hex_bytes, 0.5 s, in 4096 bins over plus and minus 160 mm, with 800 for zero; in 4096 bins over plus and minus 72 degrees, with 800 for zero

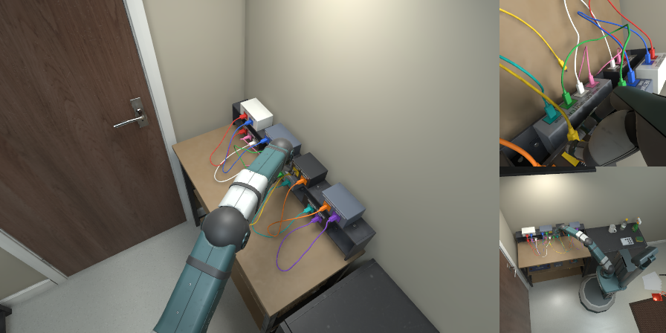R 182 813 671, 64 77 2, -46 37 81, 0, tips 19 37 123, 16 57 125, 7 45 63. Base. Camera 977, 2 76 65, 100 -3 0

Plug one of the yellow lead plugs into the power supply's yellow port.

7E27FD82480B80C803FFF81A8287D98007DA7DA8008008008008007FF
